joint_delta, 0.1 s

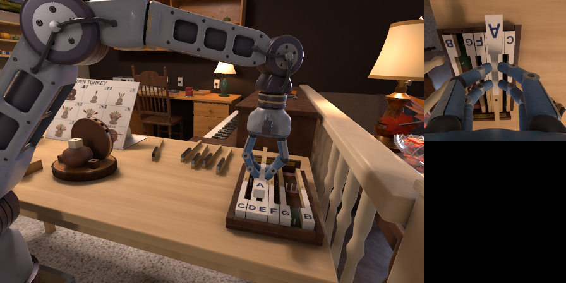R joints 63 28 71 0 81 -154, 590 -542 114, 0 2 -100, -3 100 2, 7, tips 18 -12 146, 18 11 146, -18 12 146, -18 -11 146. Torso joints 116. Camera 77 -564 344, 91 26 -31, 29 -96 3

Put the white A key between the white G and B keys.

R510578374500541481493t500511495i500482492m500485493r500516493
